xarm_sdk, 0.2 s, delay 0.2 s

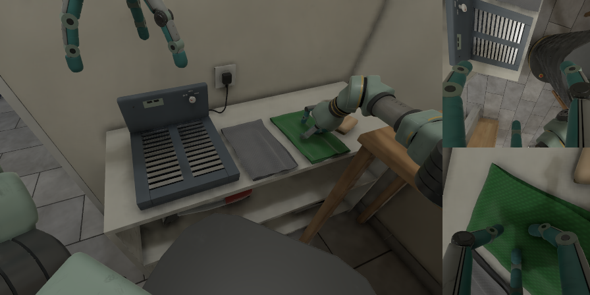R 741 -6 647, 34 34 -87, -62 -62 -49, 46, tips 0 -31 147, 27 15 147, -26 15 147. L 344 294 1004, 0 0 -100, 0 -100 0, 142, tips 0 82 147, 71 -41 147, -71 -41 147. Head 25 45. Camera 99 35 1124, 64 29 -71, 42 -91 0
right.set_servo_cartesian([741.0, -6.5, 647.2, -151.0, 0.0, -44.8])
right.set_gripper_position(273)
right.move_thumb(0.0, -31.1, 146.9)
right.move_index(26.6, 15.5, 146.7)
right.move_middle(-26.4, 15.4, 146.7)
left.set_servo_cartesian([343.9, 294.3, 1003.8, 179.9, 0.1, 0.0])
left.set_gripper_position(850)
left.move_thumb(0.0, 82.0, 146.6)
left.move_index(71.1, -41.0, 146.5)
left.move_middle(-71.1, -41.0, 146.5)
head.move(24.7, 44.9)

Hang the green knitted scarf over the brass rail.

right.set_servo_cartesian([729.7, -11.7, 644.5, -154.4, 0.0, -44.7])
right.set_gripper_position(288)
right.move_thumb(0.0, -31.2, 146.9)
right.move_index(28.3, 16.3, 147.5)
right.move_middle(-27.5, 16.7, 147.3)
left.set_servo_cartesian([344.1, 294.3, 1003.7, 179.9, 0.1, 0.0])
